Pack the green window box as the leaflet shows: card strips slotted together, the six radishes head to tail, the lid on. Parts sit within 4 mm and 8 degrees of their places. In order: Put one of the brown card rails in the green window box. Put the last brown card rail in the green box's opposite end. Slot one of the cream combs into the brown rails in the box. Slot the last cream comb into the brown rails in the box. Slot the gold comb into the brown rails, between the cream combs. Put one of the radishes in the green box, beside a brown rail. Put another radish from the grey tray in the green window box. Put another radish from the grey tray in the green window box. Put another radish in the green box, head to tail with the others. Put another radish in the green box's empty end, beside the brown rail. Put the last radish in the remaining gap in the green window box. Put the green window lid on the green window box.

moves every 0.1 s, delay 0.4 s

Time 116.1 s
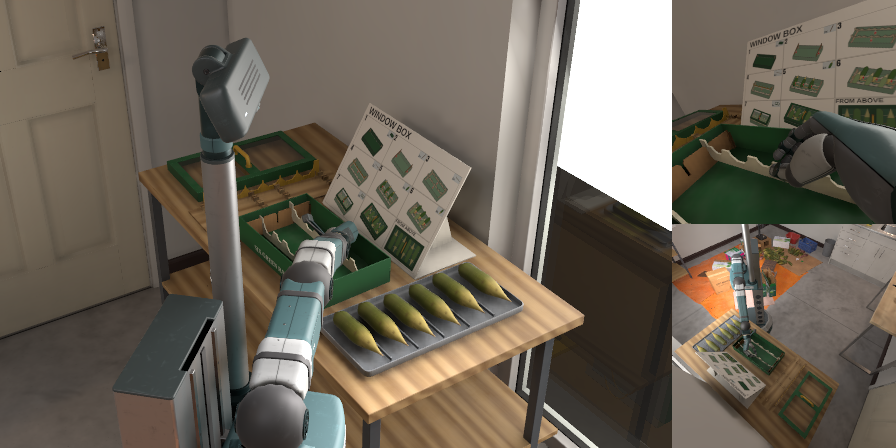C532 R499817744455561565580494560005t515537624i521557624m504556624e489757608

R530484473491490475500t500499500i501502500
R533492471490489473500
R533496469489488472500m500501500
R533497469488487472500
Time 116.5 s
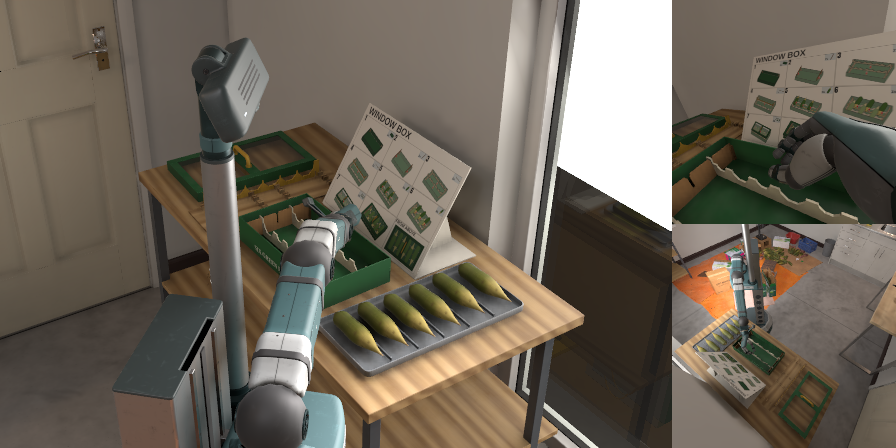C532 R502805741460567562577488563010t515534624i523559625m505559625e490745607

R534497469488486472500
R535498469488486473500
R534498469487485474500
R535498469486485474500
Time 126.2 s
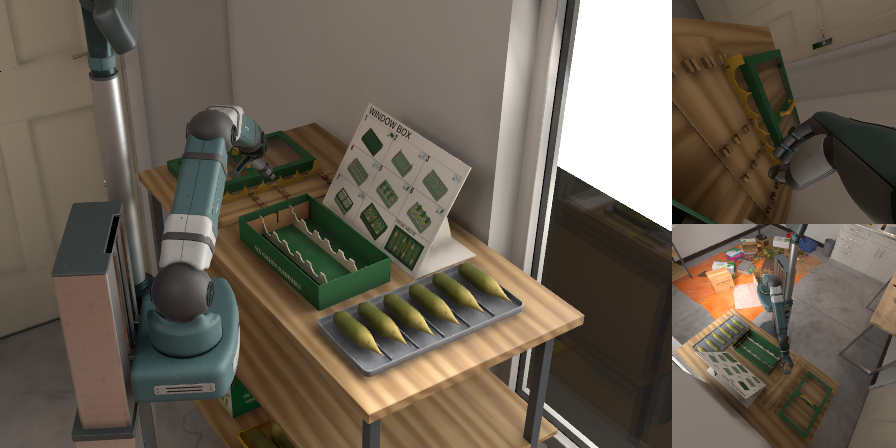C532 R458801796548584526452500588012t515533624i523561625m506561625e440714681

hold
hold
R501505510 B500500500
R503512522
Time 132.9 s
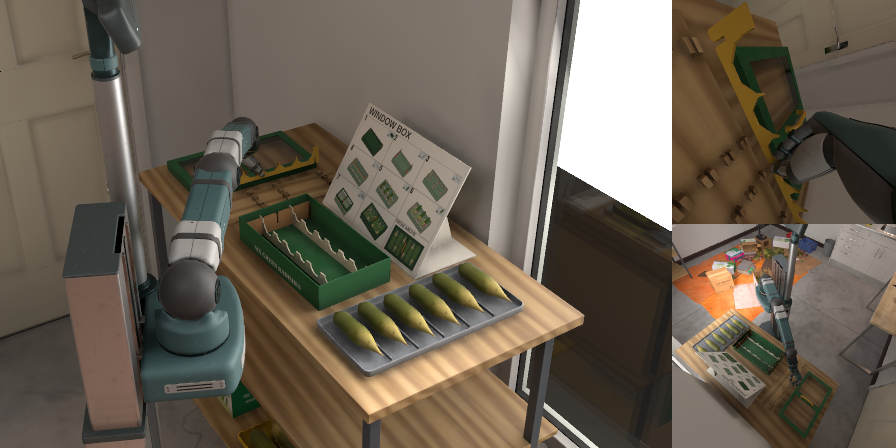C532 R451810817546585524446506584000t516540624i521554624m504553624e439746696

R488480439499499501500
R488480438499499501500
R488480438499499500500
R487480439499498500500
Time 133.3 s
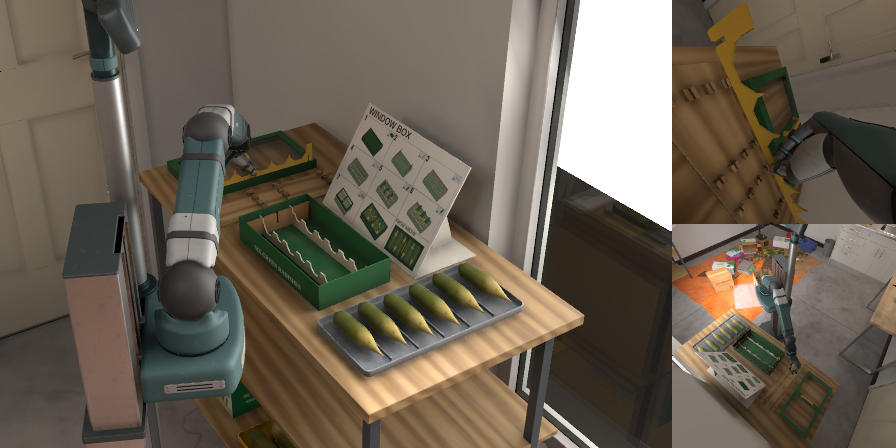C532 R447802801546585525445505583000t516540624i521554624m504553624e438717685

R488482443
R490485451499499501500
R494490467
R497495485
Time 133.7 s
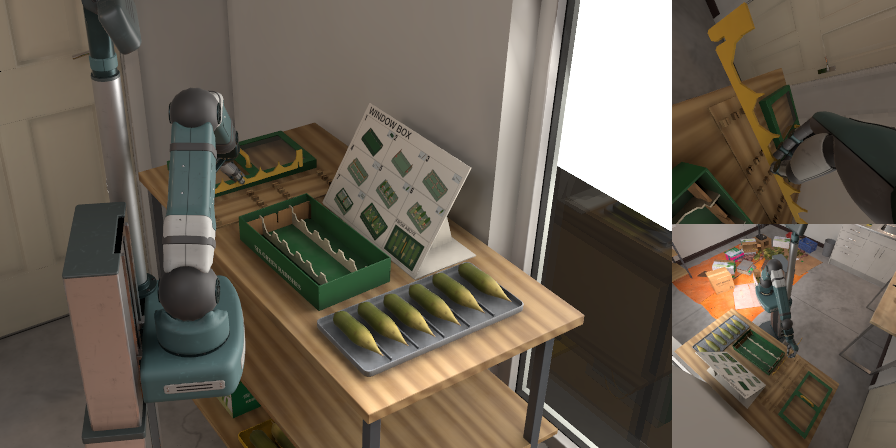C532 R441792772545585527443504582000t516540624i521554624m504553624e435695666

R500499497499500500500
hold
hold
R500500500
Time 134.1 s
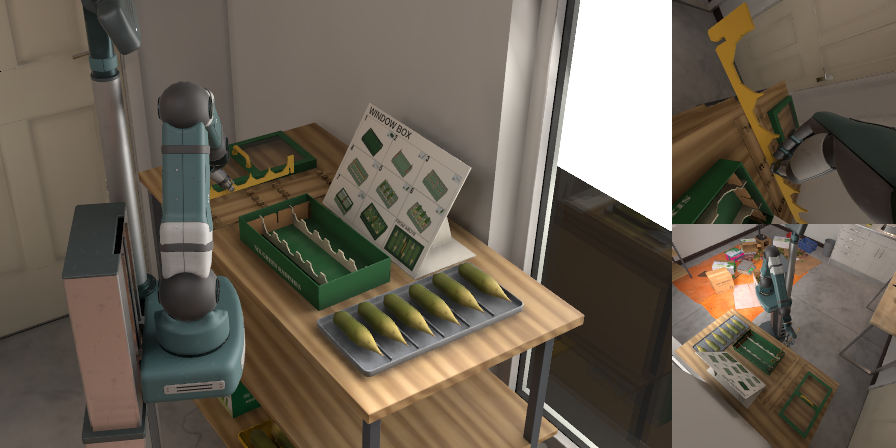C532 R437787755544585528442503581000t516540624i521554624m504553624e434684649

hold
B500500494
B500500483
B499500469
R501500500 B498500457
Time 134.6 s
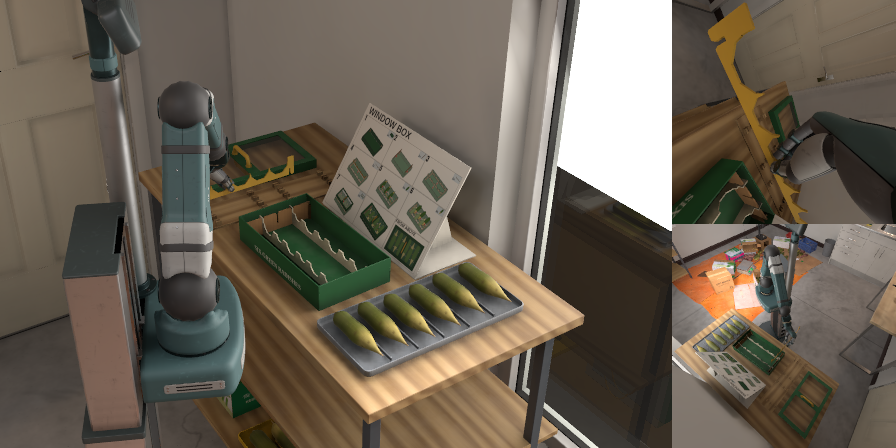C532 R437787754544586527442504581000t516540624i521554624m504553624e434684649

B498500447
B498500438
R501500499 B498500431
B497500425
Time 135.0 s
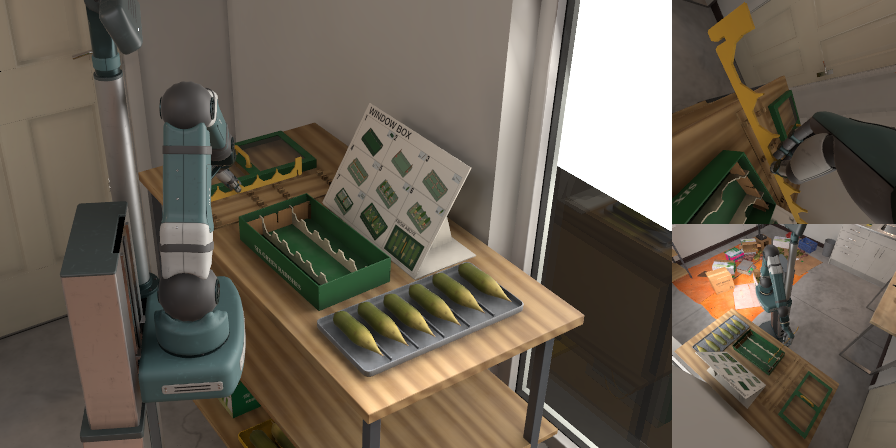C532 R444787753545586525445504584000t516540624i521554624m504553624e436684648

R501499500 B497500422
B497500421
B498500422
R500500499 B498500425
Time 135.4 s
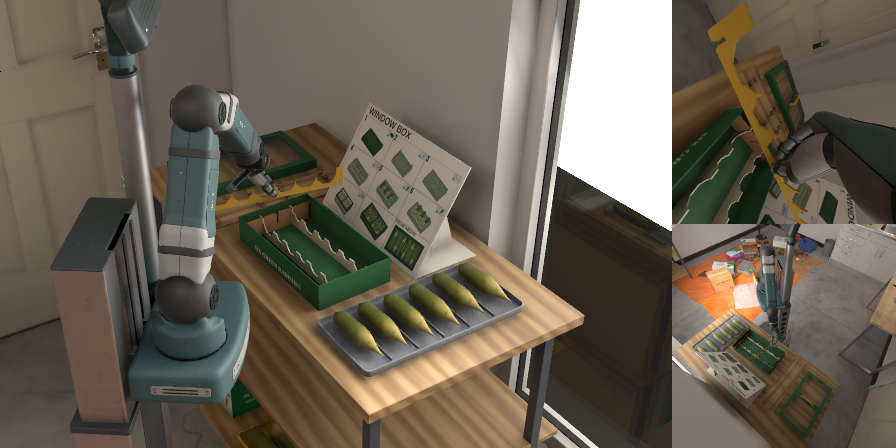C532 R464787748548586518459504591000t516540624i521554624m504553624e441684644

B498500430
B498500437
B498500446
R500500500 B498500456
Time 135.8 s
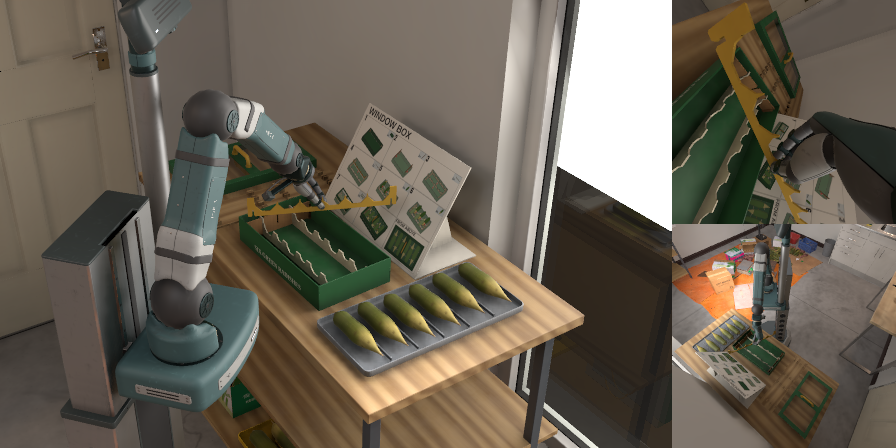C532 R497787731551586505483504599000t516540624i521554624m504553624e447684638

B499500468
R499500501 B500500480
B499500492
B496500497
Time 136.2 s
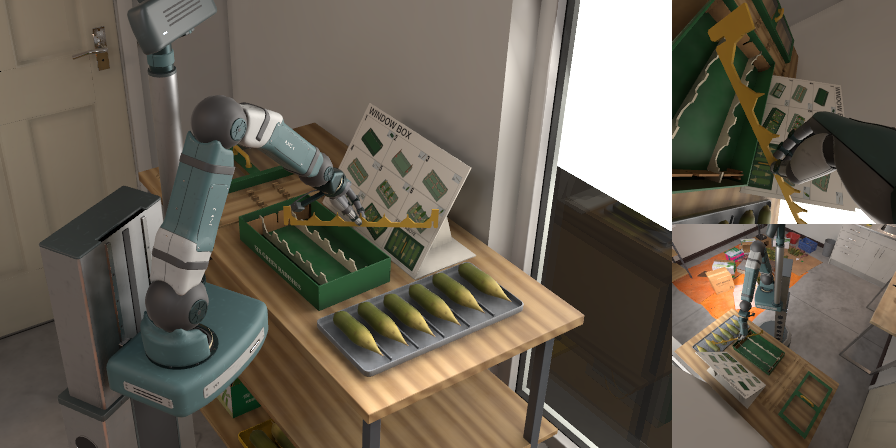C532 R517787714551586495502504600000t516540624i521554624m504553624e451684633

R499499500 B491500495
B484500489
B477500484
B471501480
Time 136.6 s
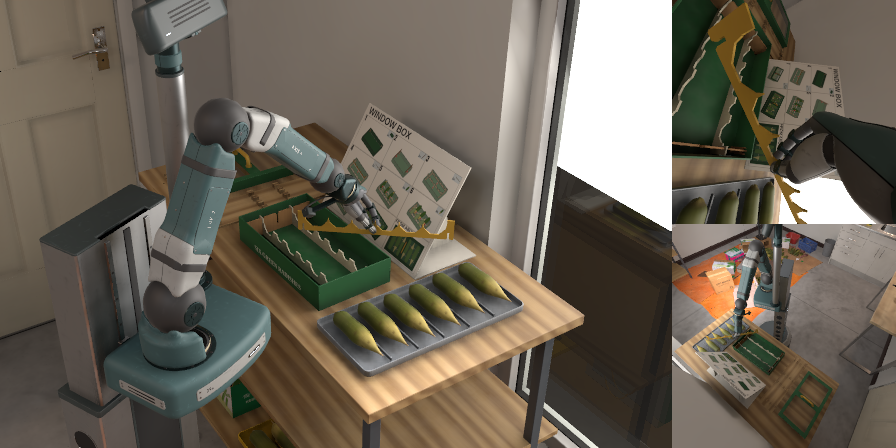C532 R524787708551586492509504600000t516540624i521554624m504553624e452684630

B465501475
B459501472
R500500500 B454501469
B449502465
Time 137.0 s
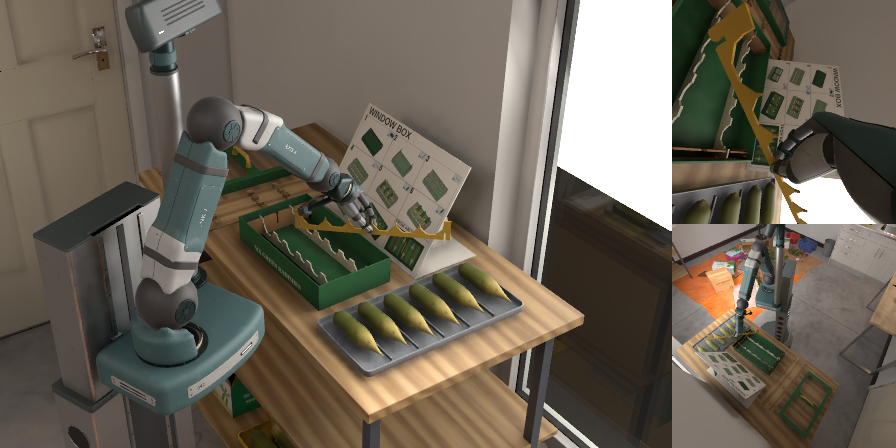C532 R521787708551586491512504599000t516540624i521554624m504553624e448684633

B444502461
B440502459
B436503457
B433503453
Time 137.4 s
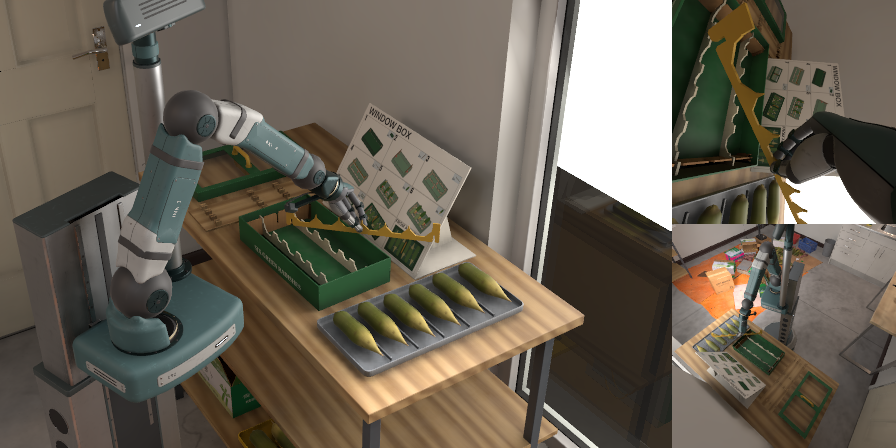C532 R516787709550586487518504598000t516540624i521554624m504553624e436684640

B430503453
R500500500 B428503452
B426504449
B425504448
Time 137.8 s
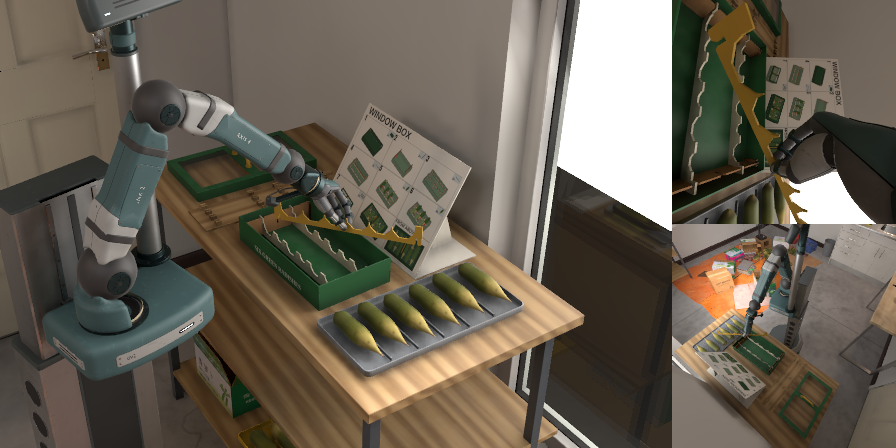C532 R506787711548586480532504595000t516540624i521554624m504553624e419684652

B425504449
R500500500 B425504450
B426504450
B427504451
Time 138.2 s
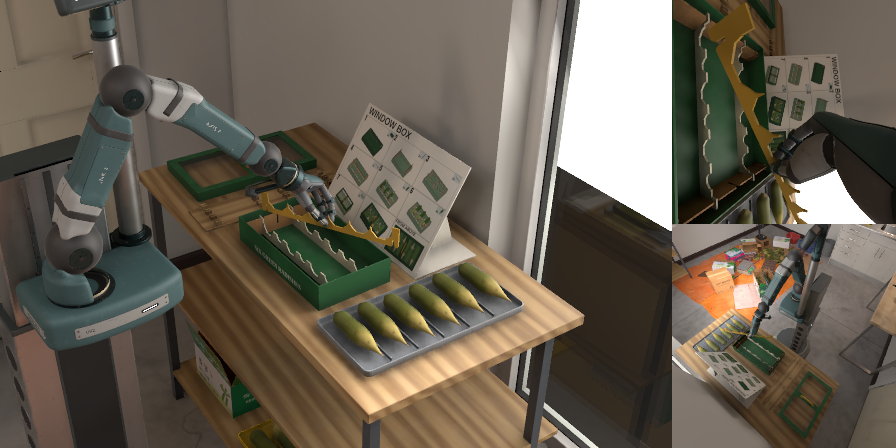C532 R496787715544586474545504589000t516540624i521554624m504553624e401684670

B428503452
B431503454
B434503454
B438503456
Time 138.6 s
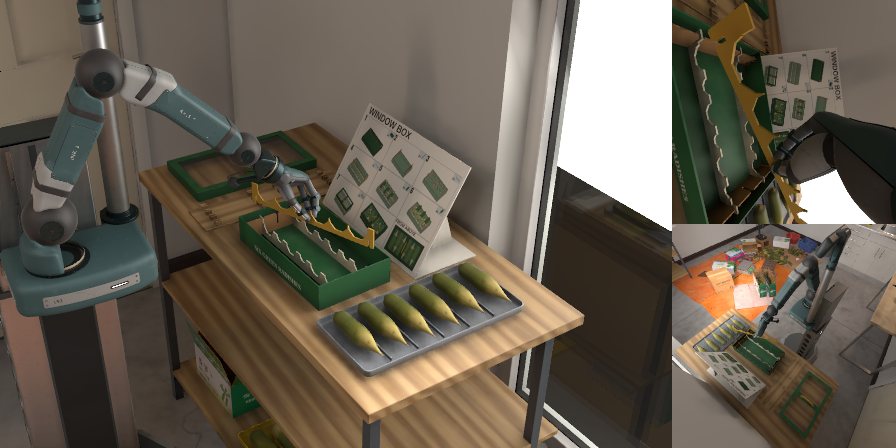C532 R486787721540586467558504581000t516540624i521554624m504553624e385684691

B442503460
B446502464
B450502468
R500500500 B455502470
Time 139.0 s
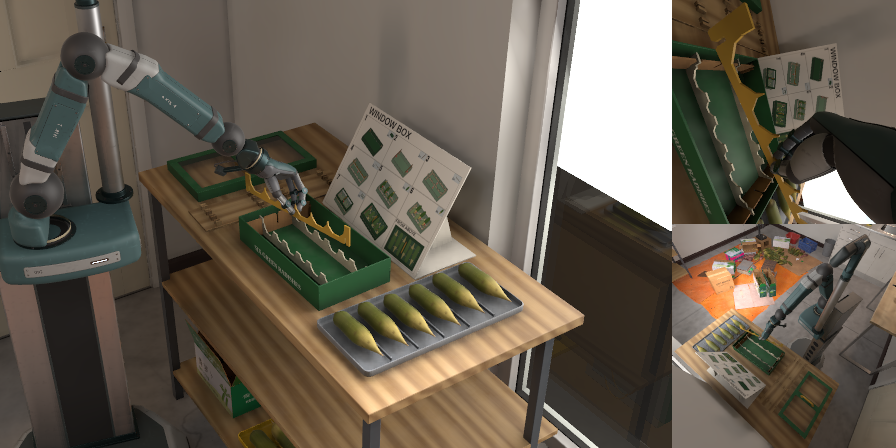C532 R477787728535586462569504572000t516540624i521554624m504553624e373684712

B462502473
B468501479
B474501485
R500500501 B479501488
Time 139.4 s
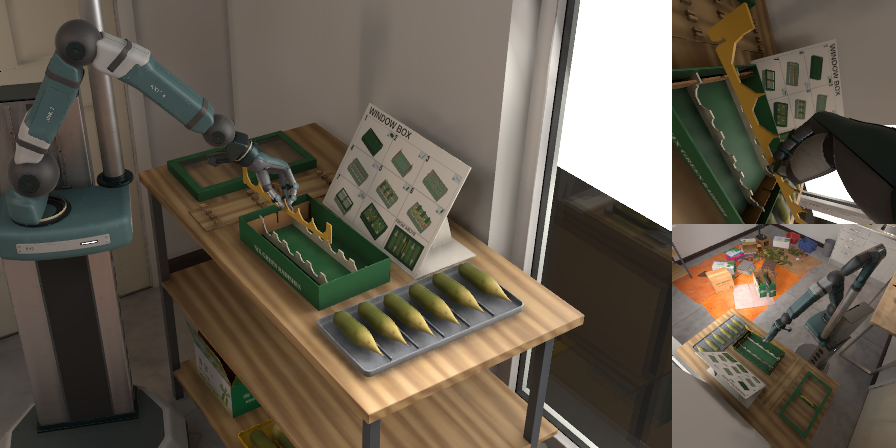C532 R471787735530586458577504564000t516540624i521554624m504553624e366684731

B486501492
R500500499 B492501496
hold
hold
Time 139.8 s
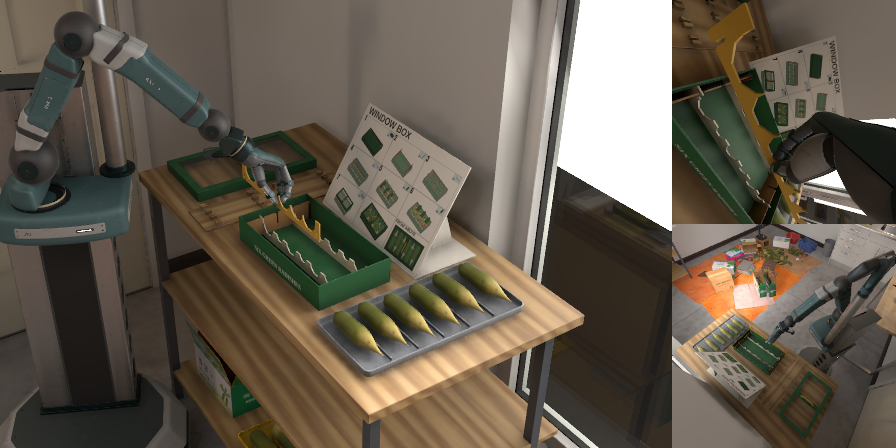C532 R468787738527586456581504558000t516540624i521554624m504553624e363684742

hold
hold
hold
hold
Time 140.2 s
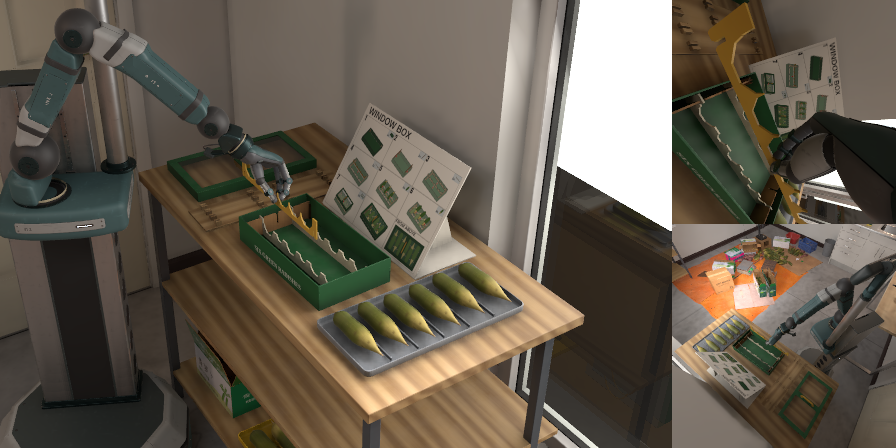C532 R467787741526586456582504557000t516540624i521554624m504553624e362684746

hold
hold
hold
R511508499 B500500500
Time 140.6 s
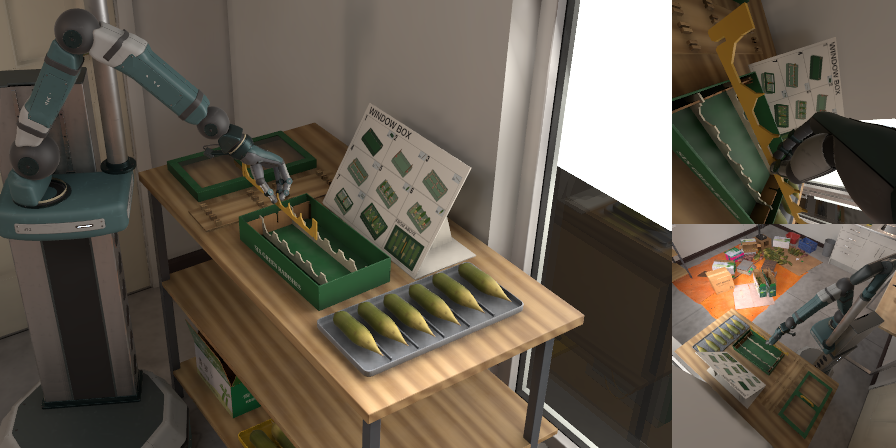C532 R467787741526586456582504557000t516540624i521554624m504553624e362684746

R523518498499499500500
R535527498498498500500
R539531498498498500500
R536529498498498500500
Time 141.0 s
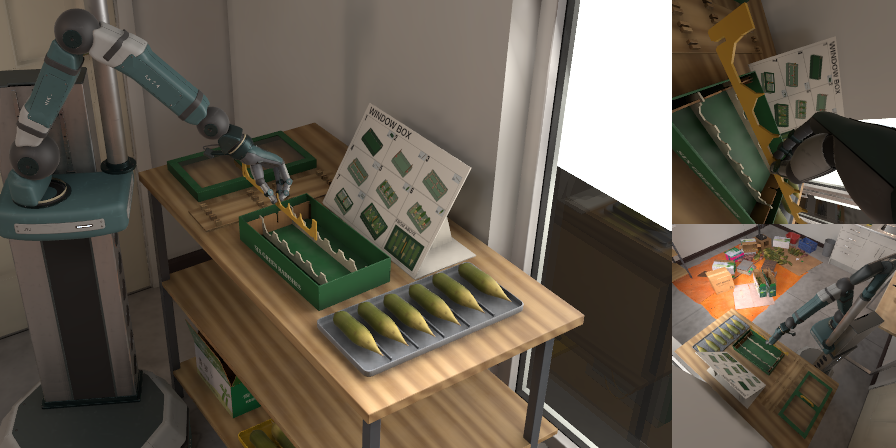C532 R467787740526586456582504557000t516540624i521554624m504553624e362684746

R528523498
R516512499499499499500
hold
hold
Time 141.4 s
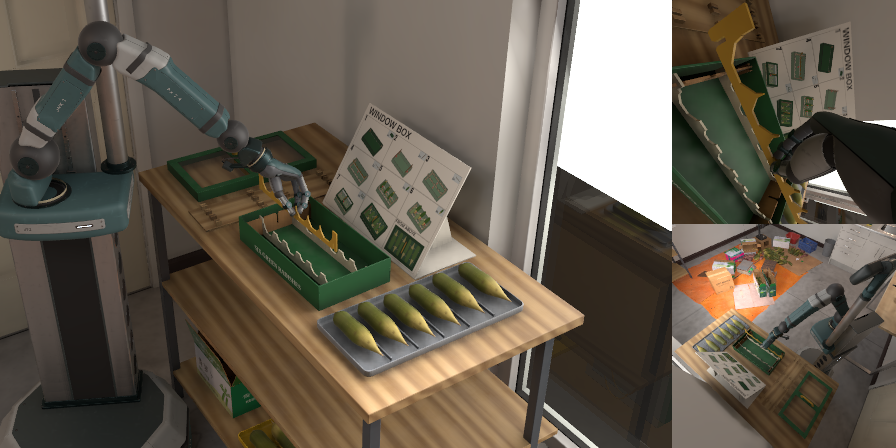C532 R478795739527585455581505558000t516540624i521554624m504553624e376693745

R499500501
hold
hold
hold
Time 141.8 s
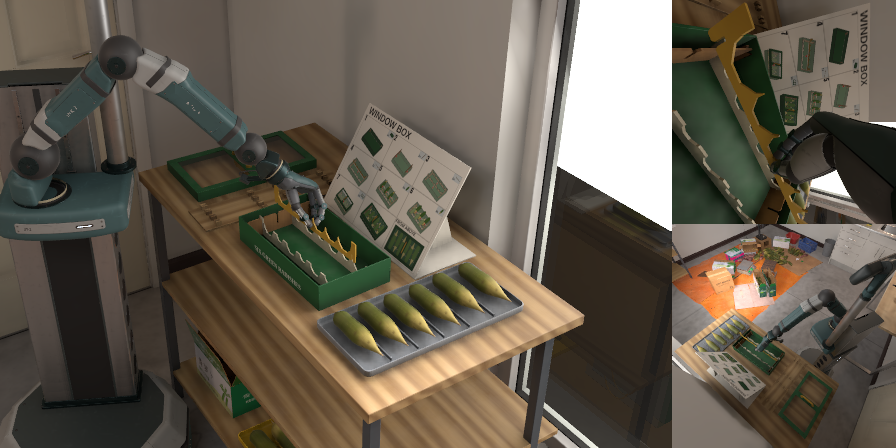C532 R488803739527584453580507559000t516540624i521554624m504553624e384699745

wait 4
R500503500
R501508500
R501512500
R500512501
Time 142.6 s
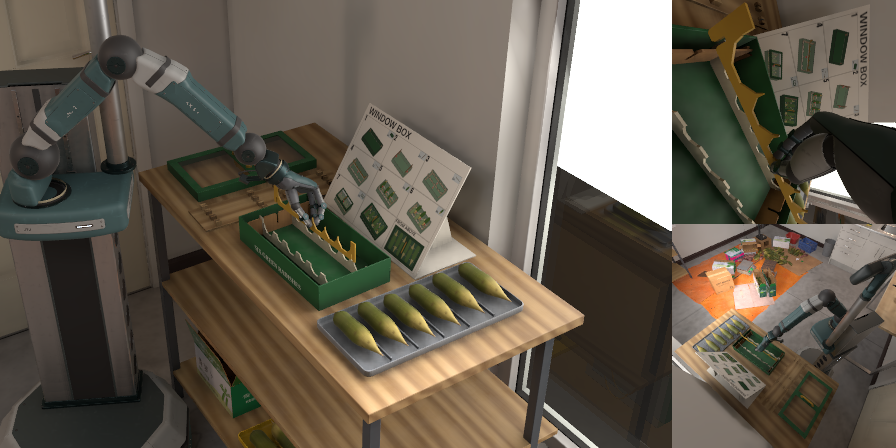C532 R488803739528584453580506559000t516540624i521554624m504553624e384699745

R498508503
R496504504500499500500
R497503503
R499504501500500501500
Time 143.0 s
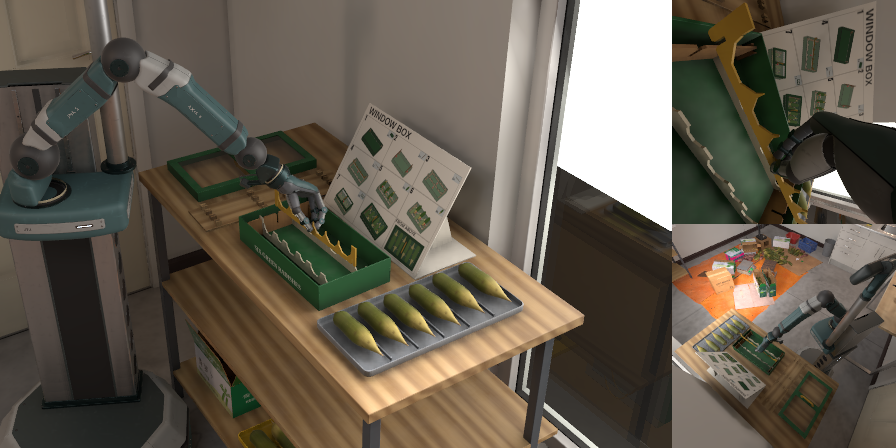C532 R488806739528584453580506559000t516540624i521554624m504553624e386700745

R500505500500500503500
R501503500500500504500
hold
hold
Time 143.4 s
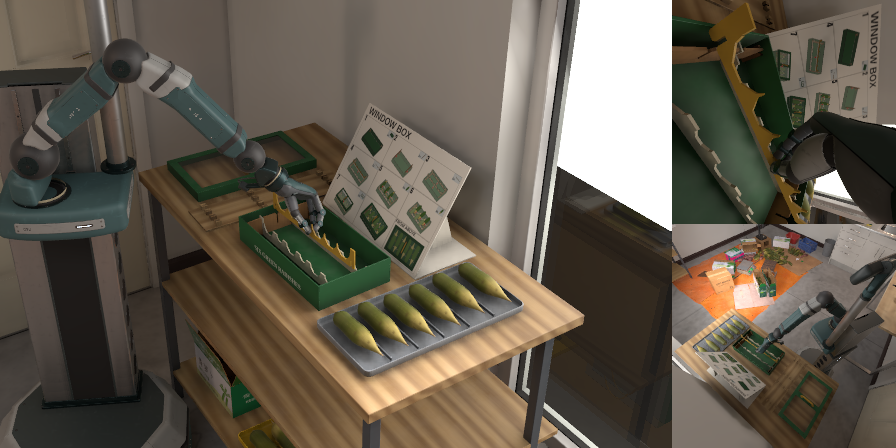C532 R487809740528584454580506560000t516540624i521554624m504553624e386701745

hold
R500505500
R500510500
R500513499
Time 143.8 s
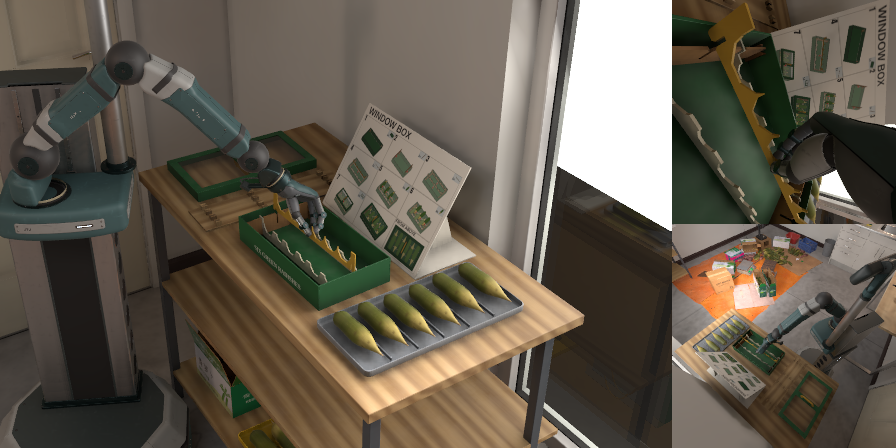C532 R488810740525585454579510560000t516540624i521554624m504553624e388702745

R500513499
R500513500
R500513501
R500512500
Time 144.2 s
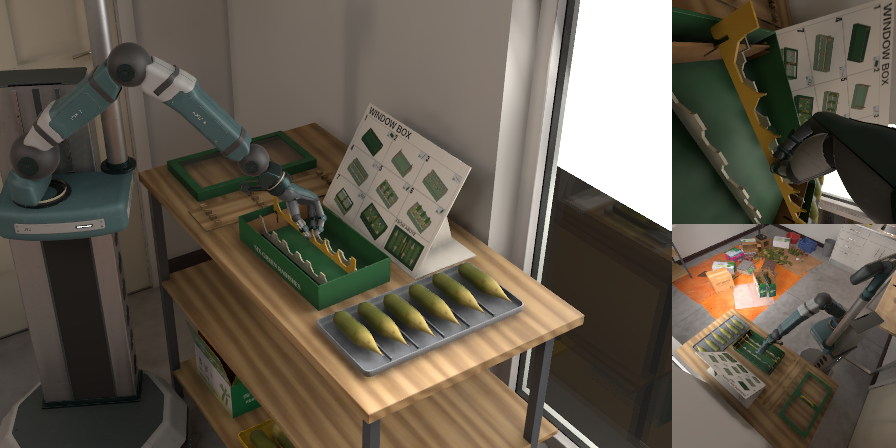C532 R488813740525585454579510560000t516540624i521554624m504553624e389704745

R499512500
R499513500
R500512501
R500508500
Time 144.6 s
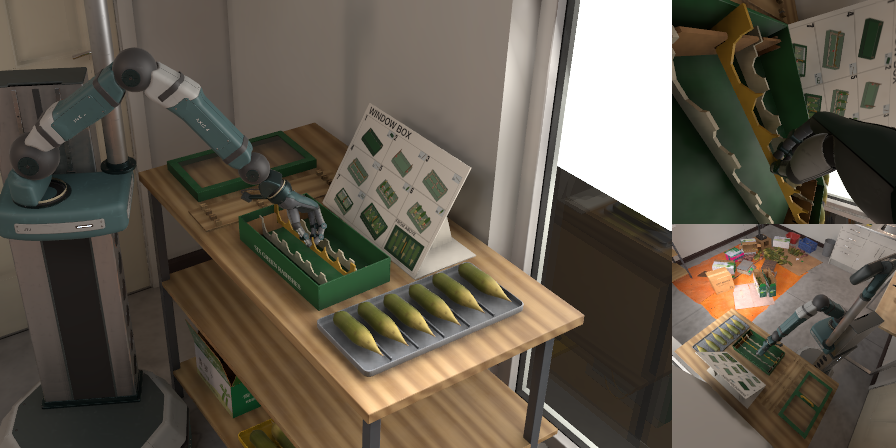C532 R488818740525585454580510560000t516540624i521554624m504553624e391706745

hold
hold
hold
Rt500507498i500496499m500499500
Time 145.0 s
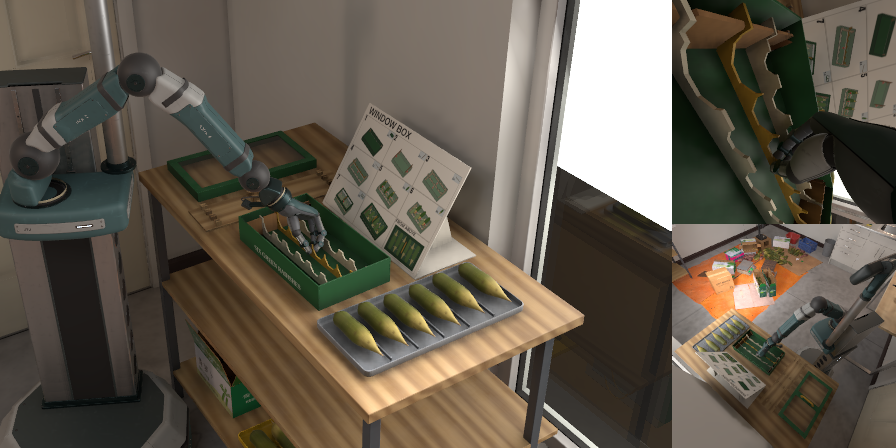C532 R488823740525585454580510560000t516540624i521554624m504553624e393709745

Rt501500500i500499500m500499500
Rt500498500i500502500m500502500
Rt500496500i500504500m500504500
Rt499493500i500507500m500507500
Ri501507501m501506501
